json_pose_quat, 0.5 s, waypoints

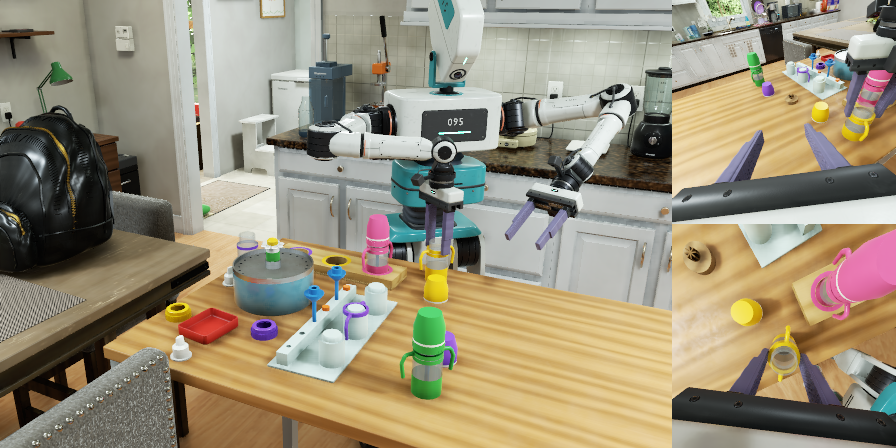R 403 -141 98, 0 0 -100, -97 -25 0, 57. L 544 28 156, 40 -75 -53, -88 -47 0, 75. Base. Camera 1866 -760 715, -92 22 -33, 23 97 0
{"right": {"position": [0.403, -0.141, 0.098], "rotation": [0.001, 0.789, -0.614, -0.001], "gripper": 0.057}, "left": {"position": [0.544, 0.028, 0.156], "rotation": [0.250, 0.750, -0.450, 0.415], "gripper": 0.075}, "base": [0.000, 0.000, 0.000]}

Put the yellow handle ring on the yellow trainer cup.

{"right": {"position": [0.404, -0.141, 0.098], "rotation": [-0.002, 0.790, -0.613, 0.002], "gripper": 0.072}, "left": {"position": [0.543, 0.027, 0.156]}, "base": [0.001, 0.000, 0.000]}
